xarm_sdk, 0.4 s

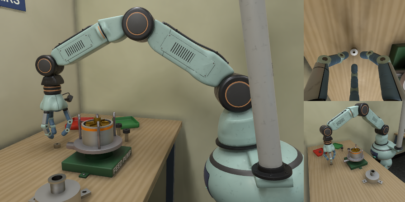R 589 82 59, -1 0 -100, -83 56 0, 34, tips 0 -25 147, 22 13 147, -22 13 147. Base. Camera 26 799 356, 25 -95 -20, -97 -26 0
arm.set_servo_cartesian([589.4, 81.7, 59.1, 179.7, -0.2, -124.3])
arm.set_gripper_position(203)
arm.move_thumb(0.0, -24.9, 146.8)
arm.move_index(21.6, 12.5, 146.5)
arm.move_middle(-21.6, 12.7, 146.6)
base.move(0.0, 0.0, 0.0)

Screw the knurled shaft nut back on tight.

arm.set_servo_cartesian([590.4, 81.9, 23.1, 179.8, -0.2, -124.3])
arm.move_thumb(0.0, -25.0, 146.8)
arm.move_index(21.3, 12.7, 146.5)
arm.move_middle(-21.3, 12.9, 146.6)
base.move(0.1, 0.1, 0.0)
